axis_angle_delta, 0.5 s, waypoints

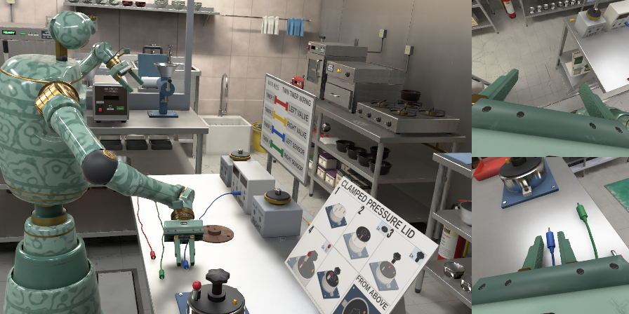R 405 -587 15, -6 -84 -55, -100 8 -1, 26. L 344 478 319, 69 -26 -68, -46 -88 -14, 110. Base. Camera 171 -1813 708, 27 92 -29, 96 -26 7

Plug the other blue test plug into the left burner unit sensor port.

right position: 0.3 1.5 2.2; rotation: -0.49 -0.01 0.87 3.7; gripper: 0.0
left position: 0.0 0.0 0.0
base: 0.0 0.0 0.0
